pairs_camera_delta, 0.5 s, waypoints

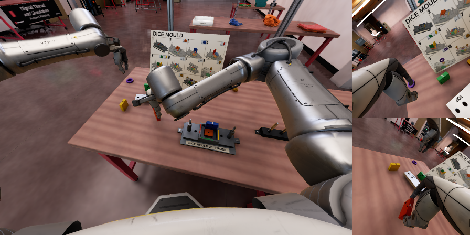R -94 -32 537, 0 64 77, -42 -70 58, 31, tips 13 15 134, 16 77 135, 7 48 68, -11 46 61. L -273 -256 622, 0 64 76, -11 76 -64, 11, tips 15 -32 134, 16 -70 135, 7 -47 81, -11 -44 71. Base. Camera 466, 0 -64 -77

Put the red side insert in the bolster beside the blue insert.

R: position x=+18 y=-30 z=-47 rotation rx=+0.1 ry=-17.4 rz=-20.2 grip=-15 thumb thumb_x=+0 thumb_y=+9 thumb_z=-1 index index_x=+1 index_y=-10 index_z=-2 middle middle_x=+0 middle_y=+0 middle_z=-1 ring ring_x=+0 ring_y=+0 ring_z=+0 | L: position x=+1 y=+1 z=+0 thumb thumb_x=+0 thumb_y=+0 thumb_z=+0 index index_x=+0 index_y=+1 index_z=+0 middle middle_x=+0 middle_y=+0 middle_z=+0 ring ring_x=+0 ring_y=+0 ring_z=-1 | base forward=+0 left=+0 turn_left=+0.0
